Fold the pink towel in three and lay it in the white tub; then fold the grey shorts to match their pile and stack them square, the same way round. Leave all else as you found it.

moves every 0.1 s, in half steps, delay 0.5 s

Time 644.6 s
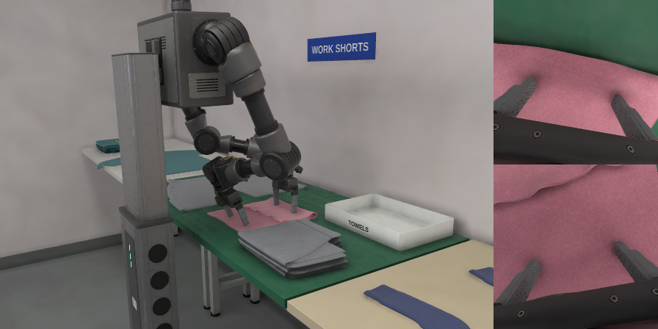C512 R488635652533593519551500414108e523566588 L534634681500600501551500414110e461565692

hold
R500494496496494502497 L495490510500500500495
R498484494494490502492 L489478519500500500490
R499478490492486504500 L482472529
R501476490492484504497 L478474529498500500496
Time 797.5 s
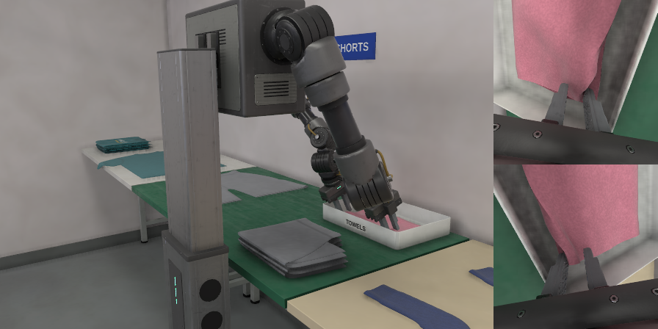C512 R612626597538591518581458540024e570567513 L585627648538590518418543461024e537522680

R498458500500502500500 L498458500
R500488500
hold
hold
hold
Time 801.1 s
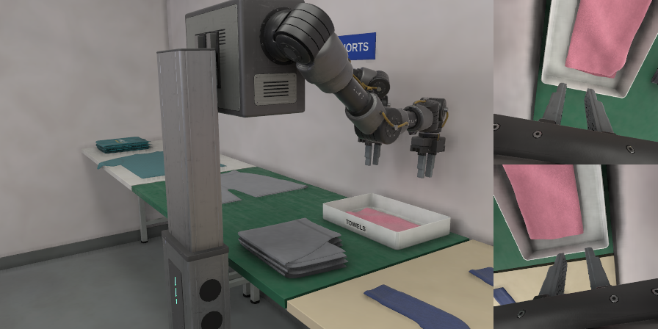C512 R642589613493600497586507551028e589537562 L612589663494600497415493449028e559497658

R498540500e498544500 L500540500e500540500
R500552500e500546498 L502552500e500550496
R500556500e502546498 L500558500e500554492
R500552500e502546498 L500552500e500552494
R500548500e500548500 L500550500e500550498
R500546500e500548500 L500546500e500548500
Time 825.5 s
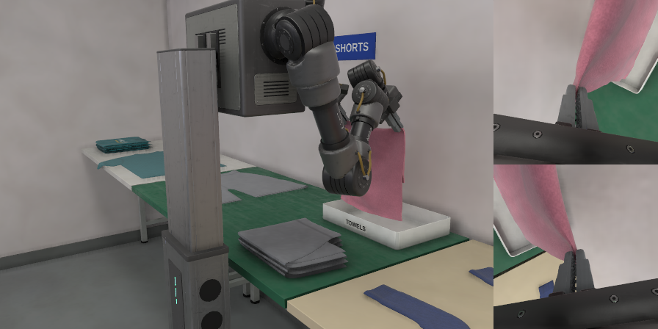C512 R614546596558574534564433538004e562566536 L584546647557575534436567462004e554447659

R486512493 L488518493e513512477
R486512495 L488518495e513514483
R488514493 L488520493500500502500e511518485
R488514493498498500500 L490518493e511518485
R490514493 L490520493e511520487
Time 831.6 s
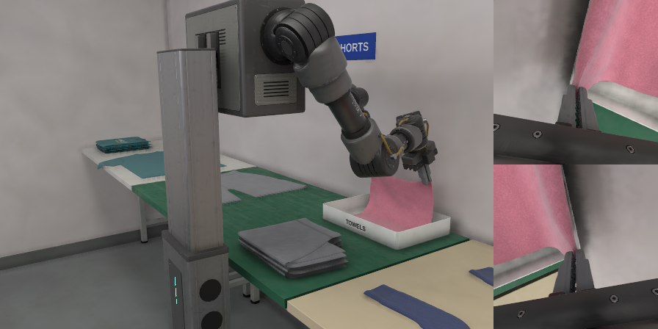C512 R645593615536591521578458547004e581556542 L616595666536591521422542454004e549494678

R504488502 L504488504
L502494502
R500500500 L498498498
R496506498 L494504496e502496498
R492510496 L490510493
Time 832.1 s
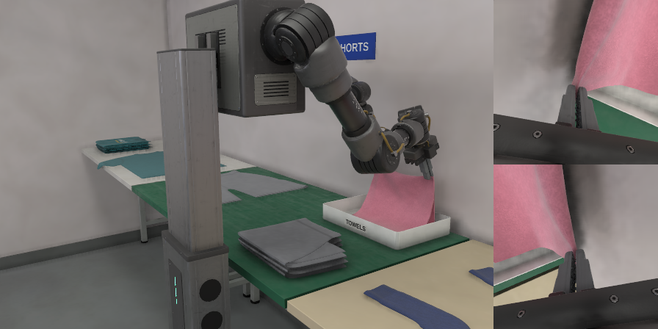C512 R646589616536591521578458547004e582554544 L618590667536591521422542454004e550492678

R490514493 L488514493
R488516493 L486516491
R486520491 L482518491
R484522491 L481522489
R483526489 L477528487
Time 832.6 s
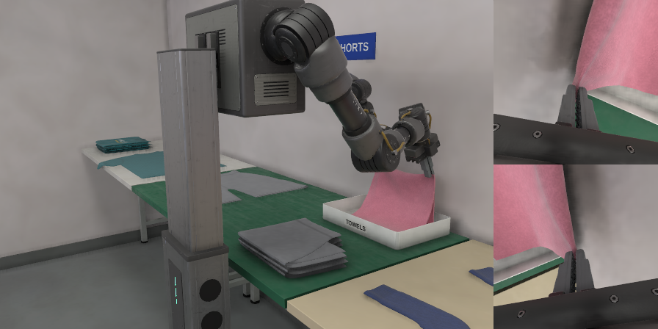C512 R646589616536591521578458547004e582555544 L618590667536591521422542454004e550491678

R481528487 L475530485
R477528485 L473530484
R473528484 L471526484
R471526482 L469526482
R469528482 L469524480
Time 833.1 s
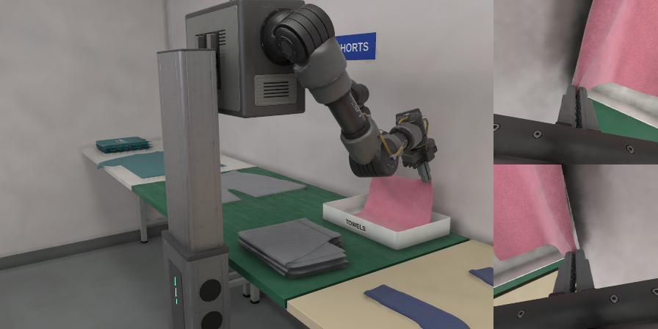C512 R643593614536591521578458547004e580557540 L615594665536591521422542454004e549494679

R469528482 L469526480e498516496
R469528482 L469524480e500512494
R471528480 L471524482e498514496
R471528482 L471524482
R473526482 L471526484
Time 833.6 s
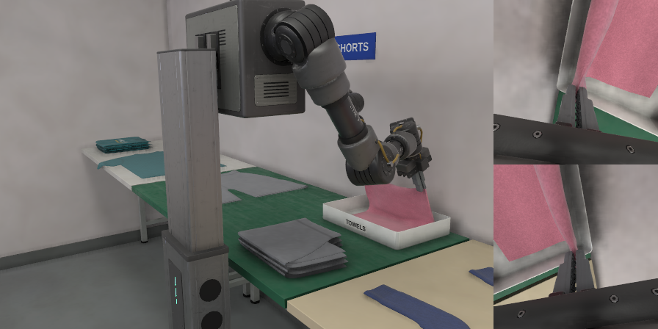C512 R637600610536591521578458547004e576562534 L608601661536591521422542454004e548499680

R473526484 L473526484
R475526485 L475526485
R475530487 L475526485
R477530485 L475528485e486534503
R477530487 L477528487e482538505
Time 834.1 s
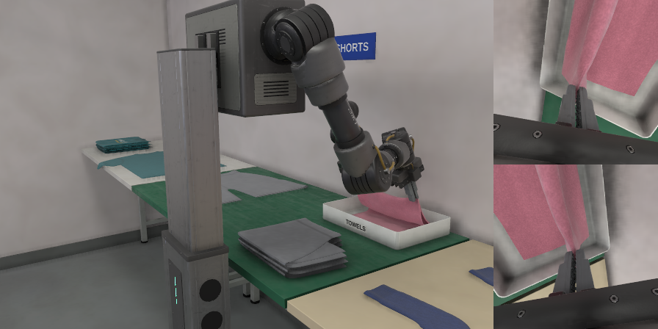C512 R630607606536591521578458547004e572565527 L601607657536591521422542454004e547503679

R479528487 L477530487
R481528487 L481528489
R481528487 L481528489
R483528489 L483526489
R483526489 L485524489
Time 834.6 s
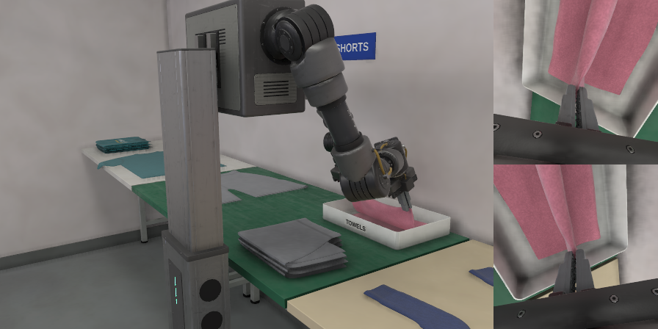C512 R624613602536591521578458547004e570567521 L595614653536591521422542454004e544510679

R484524491 L484522491
R484522491 L484522491
R488522493 L486520493
R488522493 L488518493
R490520493 L490516493
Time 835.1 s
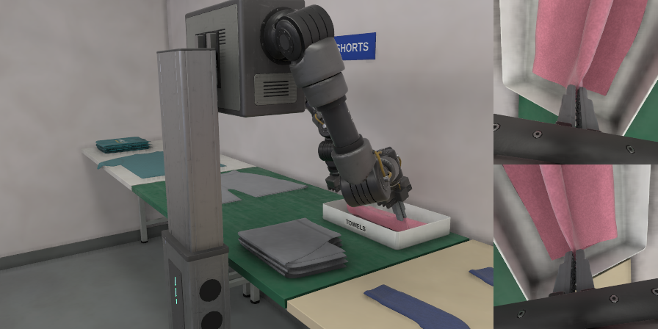C512 R620620600536591521578458547004e569567517 L590621650536591521422542454004e542516678

R490518493 L490516493
R494512496 L492512496
hold
hold
hold
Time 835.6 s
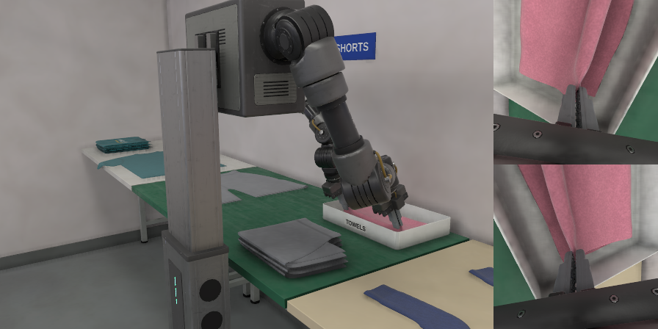C512 R617626598536591521578458547004e569567514 L587626649536591521422542454004e541519677

R498502500 L498502498
R494504498 L496506496
R492506498 L492508496e492514500
R492506496 L492508496e488516503
R492508496 L490508495e488516503
R490508495502500500500 L492508496e492512502
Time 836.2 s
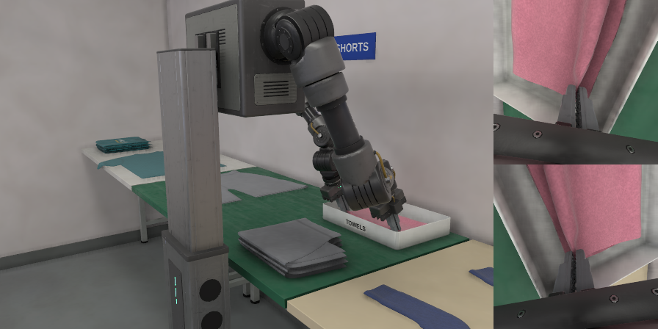C512 R616628597536591521578458547004e569568513 L586628648536591521422542454004e541521677

R492508496 L492508496
R494504496 L494504498
R498502498
hold
L500500500
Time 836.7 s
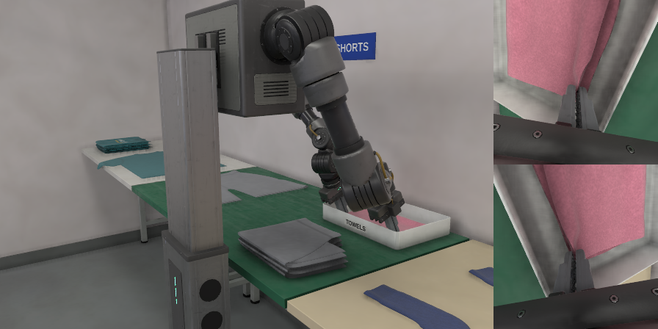C512 R614629596536591521578458547004e569568512 L584629647536591521422542454004e539523677

hold
R502498500500500500514 L502500500500500500514
R504498502500500500510 L504498502500500500510
R506494504500500500518 L506494504500500500518
R504490504 L506490502
R500478500500500500510 L500480500500500500509
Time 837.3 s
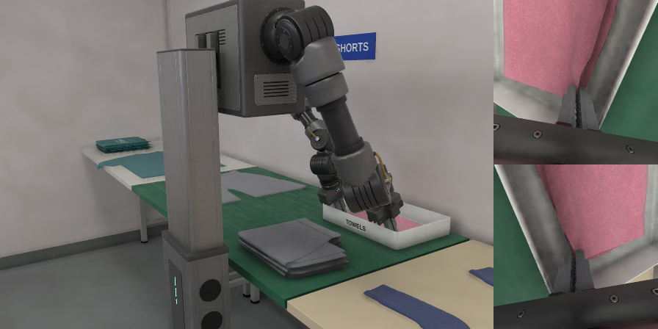C512 R613630596536590522578457546004e568568511 L583630646536591521422542454004e538524677

R492464496 L492462496
R486442491500500500504 L488440493500500500504
R484420491 L485418489e509456521
R486404493500500500506 L486406491500500500506
R490402495 L490404493
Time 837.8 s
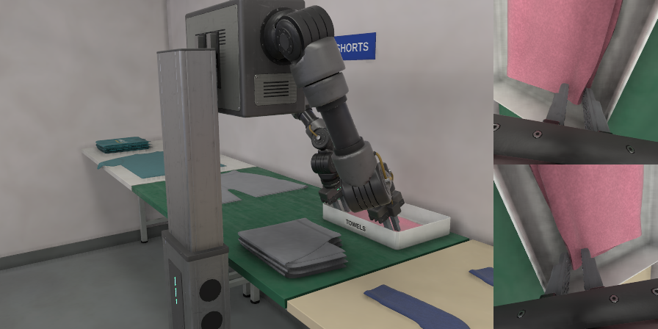C512 R614628596537590522578457546024e568568512 L584628647536591521422542454024e539523677

R496416500498502502500 L498418498500500502500
R506448508496504508500 L510446501498498508500
R513470517493506512503 L522470503493494512503
R519478525493506516500 L532478504489492513500
R523476527491508518500 L534478504489492515500
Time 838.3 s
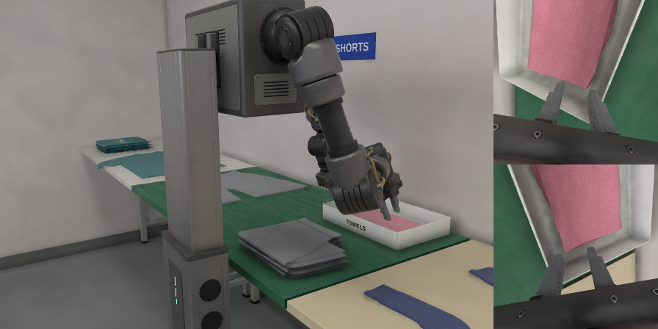C512 R611609595536590522578457546034e561570512 L581609645537591521422542454034e540513683

R520474529491508520500 L534474504489494517500
R519474527491508518503 L532474504489494515503
R515478523493506516500 L528478504489494513500
R513484517493504510500 L520484503491496510500
R505490510498502506500 L510490501
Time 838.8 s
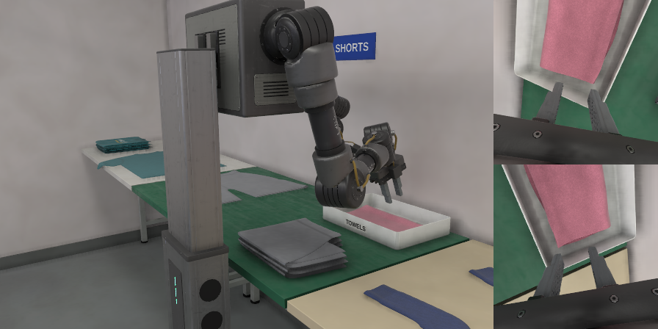C512 R614600598528595517583467545037e556570529 L586600645528595517421533448037e543506683

R502496504
R498498500500500500500
L500500500
hold
hold
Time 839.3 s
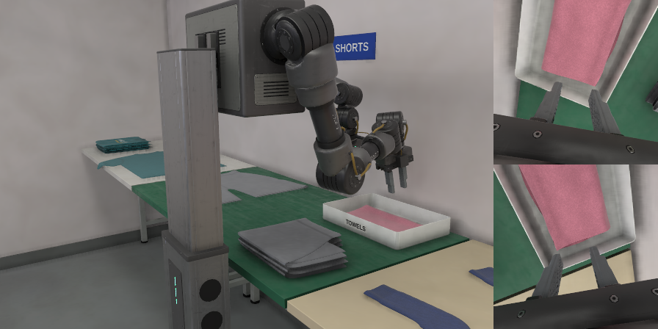C512 R617595603518598510588480542040e560565542 L592595646518598511420521443040e545502682

B495500500
B485500500
L496498498 B473500500
B463500501
B453500501
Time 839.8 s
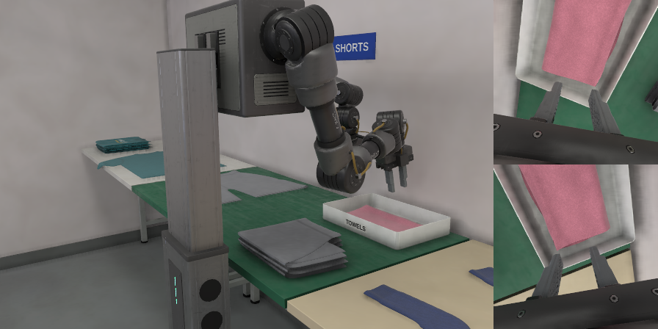C512 R617595603518598510588480542040e560565542 L592595646518598511420521443040e545502682

B445500501
B438500501
B434500501
B431500501
B431500501
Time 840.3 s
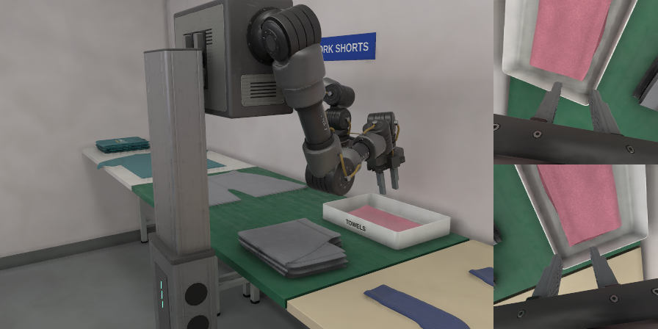C512 R604595597517598510588480543040e547565536 L579596639518598511420521443040e532502675

B432500502
B436500502
B443500501
B450500501
B459500501
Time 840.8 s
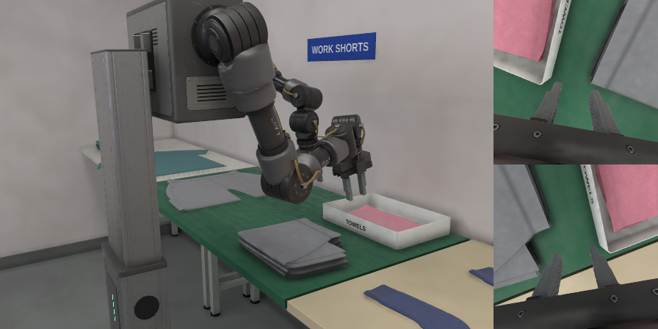C512 R574595581518598511588480543040e517565519 L548595623518598511420521443040e501502659

B470500501
B481500500
hold
hold
hold
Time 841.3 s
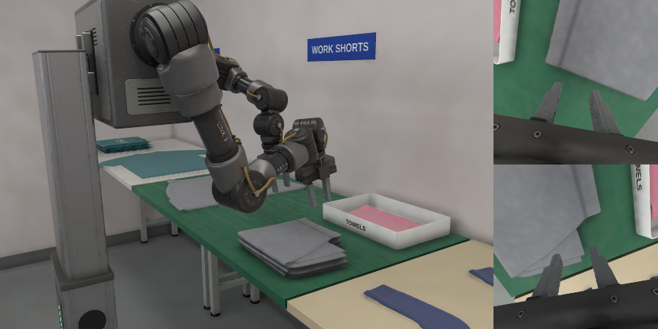C512 R548595568518598511588479543040e492565506 L522595610518598511421521443040e475502645

hold
hold
R496498498
hold
hold
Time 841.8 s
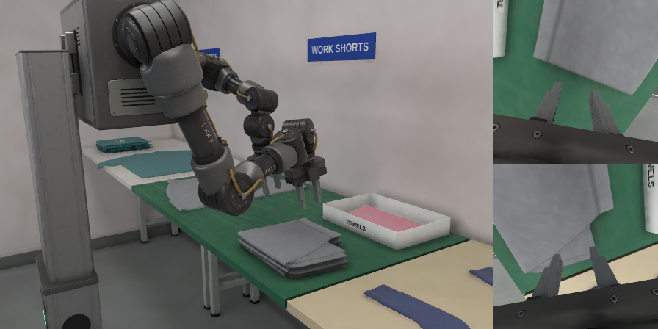C512 R544595566517598511588480543040e488565504 L519596608518598511421521443040e471502643

hold
hold
hold
R501492490502500494500 L492494506502500494500
R503488478507500490500 L485488513507500490500
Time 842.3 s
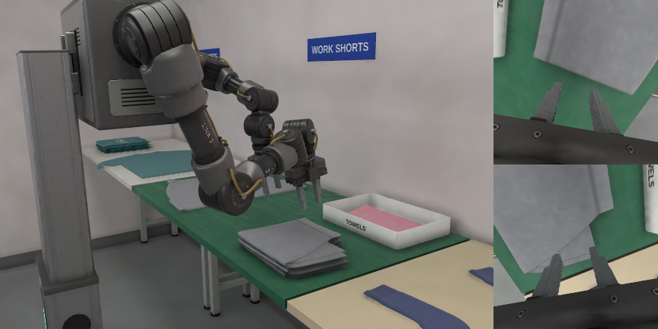C512 R544595565518598511588480543040e488565504 L518595608518598511421521443040e471502643

R504482468509502484500 L479482523509500484500
R504480464511502483500 L475478525511502483500
R506476460511502479500 L470476528511502479500
R508474456513502477500 L468474528513502477500
R509472452513502477500 L468472532513502477500
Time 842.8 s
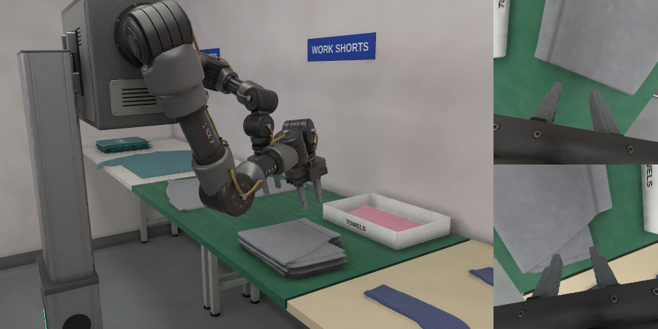C512 R545594564520597512587476543040e487566502 L517595609521597512421524443040e470502645

R507472452515502477500 L468470532515502477500
R507472450515502475500 L466470534515500475500e479490525
R507470452515502475500 L464470532515500475500e491480516
R509470452513500475500 L466470532513502477500e496472508
R509470454513500477500e561470379 L468472528513502477500e504478502
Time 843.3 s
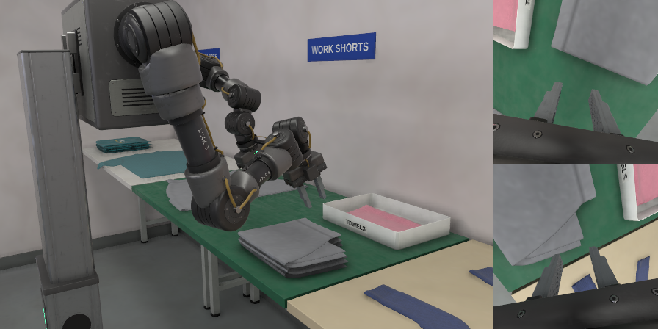C512 R546588554537590521582457538040e484571487 L510589616537590521427543447040e463500653

R508472458513500477500e601442367 L470474528513500479500e517482489
R504470470513500481500e651398374 L473478523511500481500e542478464
R499476484513498483500e681364416 L475488513509502484500e587458417
R503486474509500488500e675348450 L483486515509502486500e613440376
R510500468504502494500e613386476 L495484520e590448391
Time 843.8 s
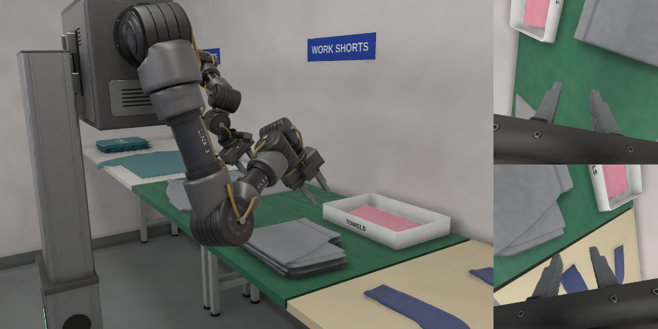C512 R548581543555578530571437531040e490570462 L502581624555578531437563454040e460496657

R507508476e543448486 L503488516504498496500e543472442
Re506492496 L500496508
L496500506
hold
hold
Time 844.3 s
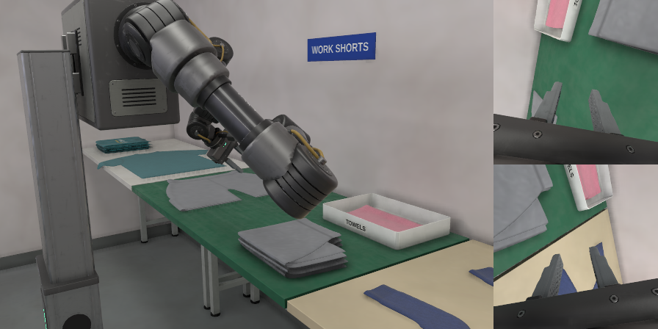C512 R549576536566566536562425525040e528540442 L497577628565568534445573460040e477486639

L504500498502500500500
R502502498 L504500496
hold
R500500500
hold
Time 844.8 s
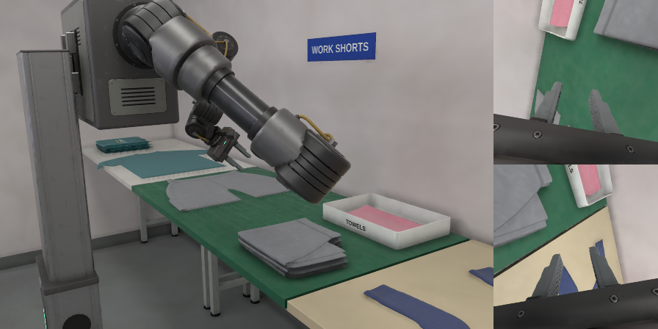C512 R549576535565567536563426525040e528539442 L497577629565567535446574460040e478484638

hold
hold
B500500501
B500500506
B500500514
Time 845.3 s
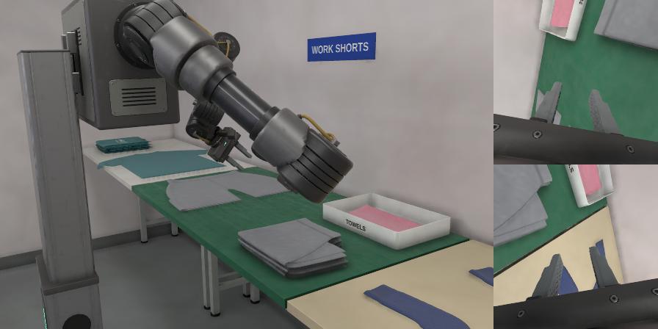C512 R549577535565567536563426525040e529538442 L497576629565567536446574460040e479485636

B500500523
R500498504 B500500530
R500500504 B500500538
L498500502 B500500544
R498500502 B500500551
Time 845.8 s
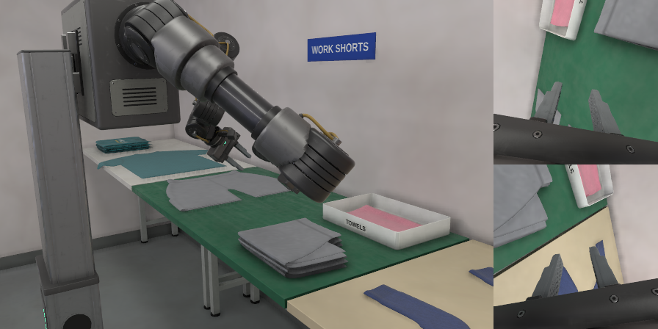C512 R549577537564567537562426526040e530538444 L495576630564567537446574459040e477485637

B500500557
L498500502 B500500563
B500500568
B500500574
R498498502 L498500500 B500500577
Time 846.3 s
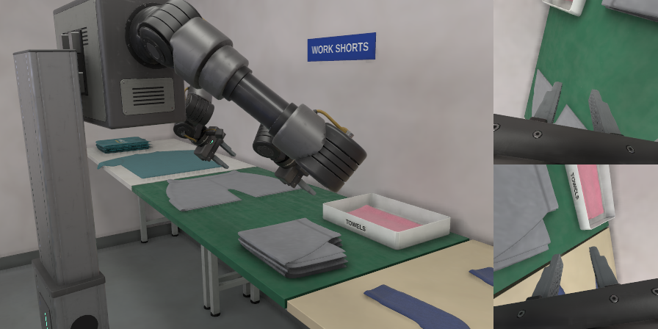C512 R545577556558567546558426534040e541538462 L479577641558567546453574452040e460485645

B500500580
B500500583
B500500586
B500500586
B500500587
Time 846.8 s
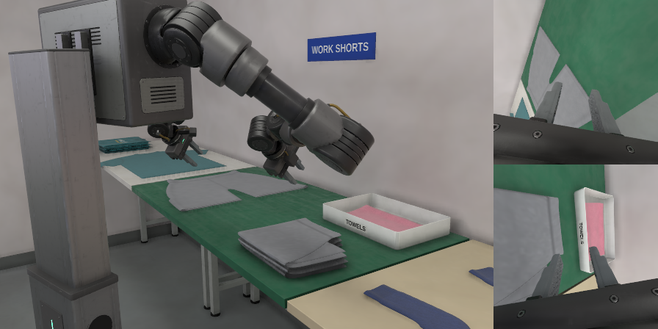C512 R532577588545567559547426548040e551538495 L447577653545567559466574442040e427485653

B500500586
B500500587
B500500584
B500500581
B500500579
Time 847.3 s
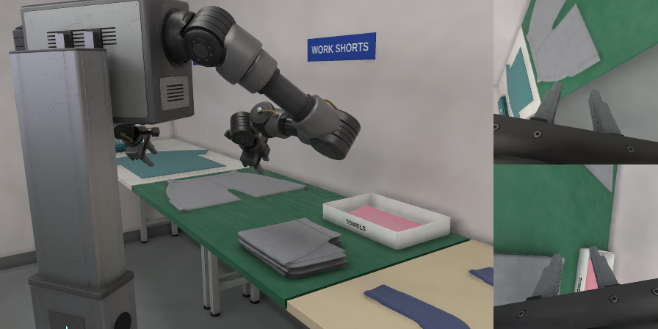C512 R506577621525567570531426560040e552539538 L405577657525567570486574434040e387485650

B500500575
B500500569
B500500564
B500500560
R502500500 B500500553
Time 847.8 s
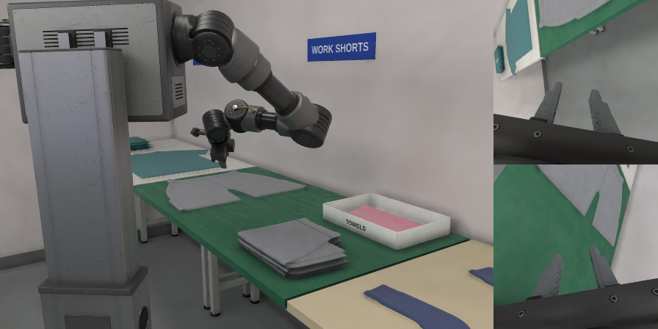C512 R472577644503567574511426566040e541539579 L364577648503567574506574433040e349485636

B500500546
B500500540
R502500498 L502498500 B500500532
B500500524
L504500502 B500500517
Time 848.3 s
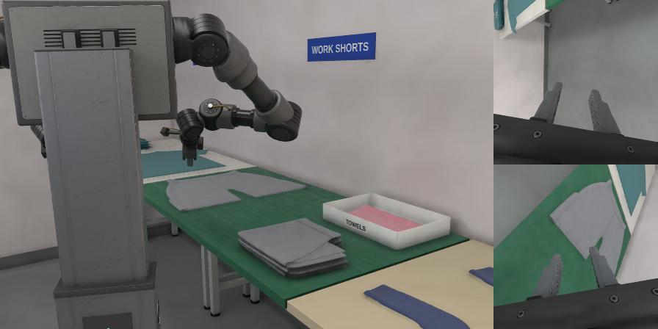C512 R442577654486567573496426567040e525539606 L337577633486567573521574436040e325485618

R504500500 L504500502 B500500509
hold
hold
hold
hold
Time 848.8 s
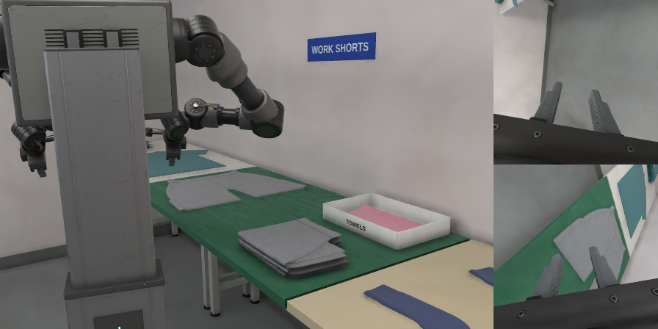C512 R428577656478567571489426566040e515538618 L325577624478567571528574439040e315485608

hold
hold
B504500501
B510500503
B517500504
B524500506
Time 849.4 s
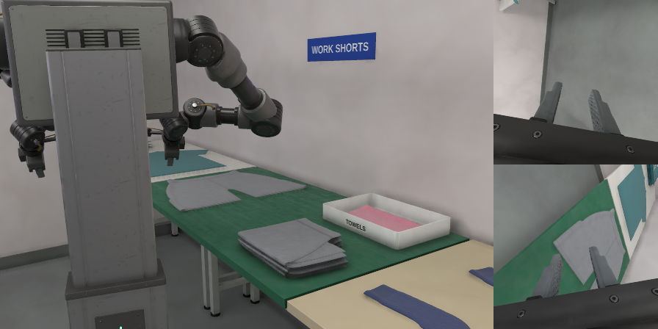C512 R428577656477567571488426566040e515537619 L325577624478567571528574439040e314485608

B531500507
B537500509
B543500510
B549501512
B554501513
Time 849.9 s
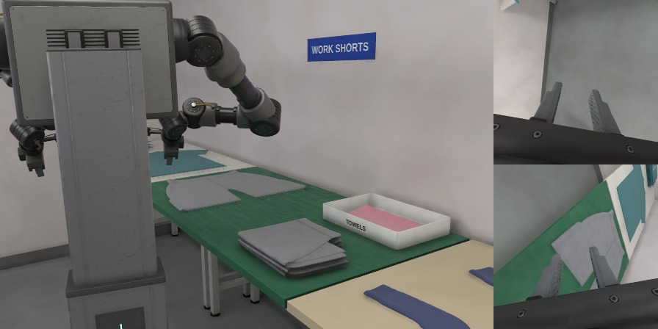C512 R425576661477567571488426566040e512537626 L323576628477567571529574439040e312485613

B558501513
B564501513
B567501515
B570501516
B572501516
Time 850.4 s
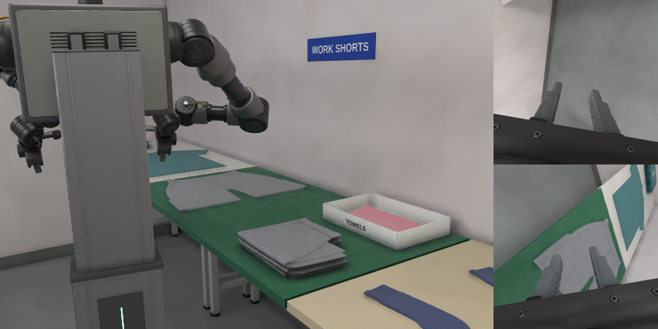C512 R413577682474567570485426566040e500537652 L312576645474567570531574441040e301485631

B574501517
B575501517
B576501518
B575501517
B575501518
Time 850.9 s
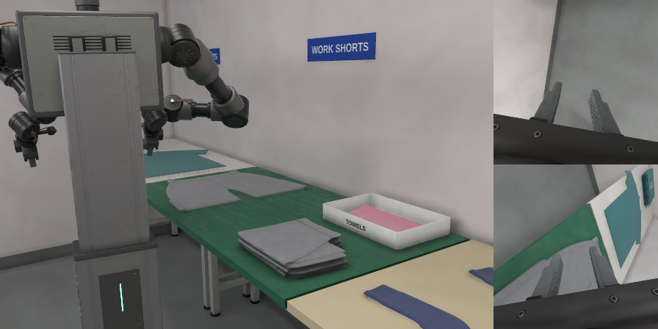C512 R393577714471567568482426565040e481537690 L294577672471567568534574442040e283485658

B573501517
B572501517
B569501516
B566501516
B562501514
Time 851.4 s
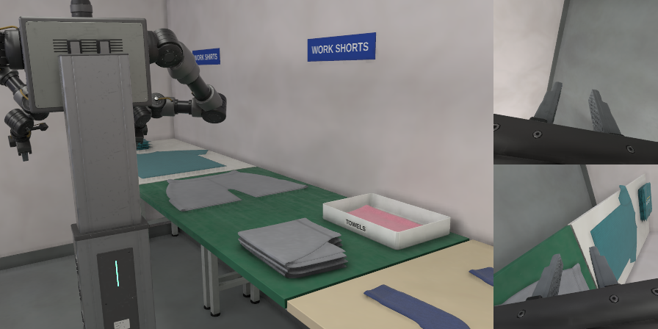C512 R368577750466567566478426564040e458537731 L272577702467567566538574444040e262485686

B557501513
B552501511
B548501510
B542501509
B535501507
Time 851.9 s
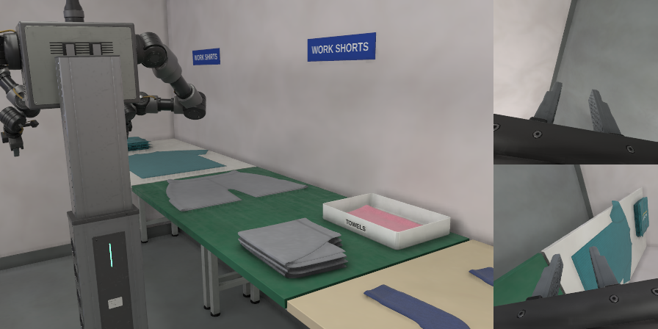C512 R343577781462567564474426562040e434538767 L250577727463567564541574447040e241485711

B528501505
B522500503
B515500502
B508500502
B502500501
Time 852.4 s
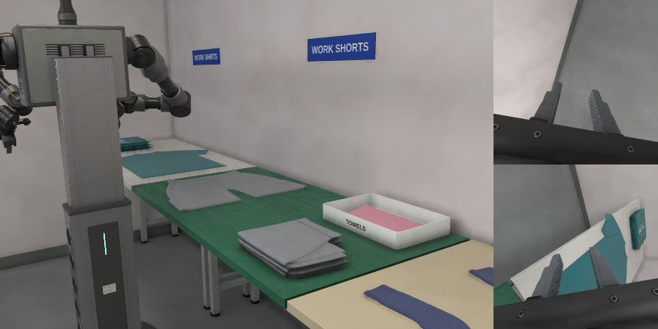C512 R324577802460567562471426561040e417538790 L233577744460567562543574448040e226485726

B501500496
B502500488
B503500480
B504500472
L502500504 B505500466
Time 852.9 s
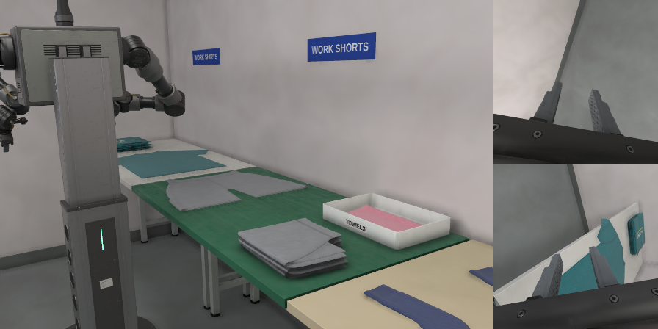C512 R318577809459567562471426561040e412538796 L228577751459567562544574449040e222485732

R502500500 B506500459
B507500453
R504498498 L502500500 B509500446
B509500442
B510500436
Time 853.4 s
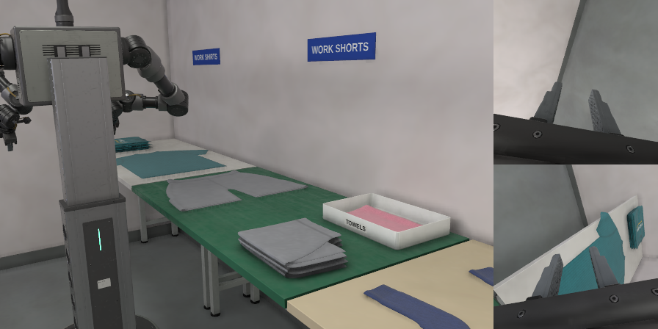C512 R326577811463567565475426562040e421537792 L232577759464567565540574446040e226485742

B511500430
R502500500 B512500427
B512500422
B512499419
B513499415
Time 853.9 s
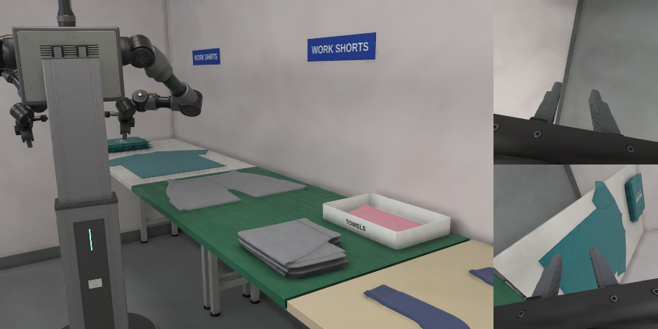C512 R350577815476567570487426566040e440537778 L248577781476567570530574440040e240485768

L502498500 B514499415
B514499412
B514499410
B514499410
B514499410
